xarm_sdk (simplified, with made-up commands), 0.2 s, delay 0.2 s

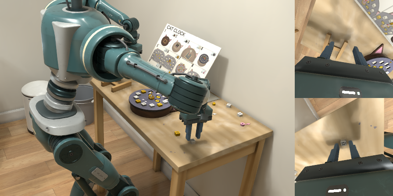R 329 -345 813, 1 1 -100, -98 18 -1, 31. L 367 214 878, -1 0 -100, 42 -91 0, 60. Base. Camera -382 -1105 1519, 48 74 -47, 85 -53 4
right.set_servo_cartesian([328.9, -345.3, 813.2, -179.7, 0.4, -100.6])
right.set_gripper_position(240)
left.set_servo_cartesian([366.8, 214.3, 878.5, -179.9, 0.5, 24.9])
left.set_gripper_position(463)
base.move(0.0, 0.0, 0.0)

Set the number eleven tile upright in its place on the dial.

right.set_servo_cartesian([329.6, -345.7, 799.4, -179.6, 0.4, -100.6])
